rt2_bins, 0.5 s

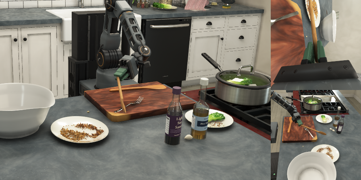R 450 -149 1065, 39 -84 -38, 9 -37 92, 11. Camera 2032 -1020 1638, -81 49 -33, 50 86 5

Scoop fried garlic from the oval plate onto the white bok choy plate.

0 116 38 119 132 122 88 255
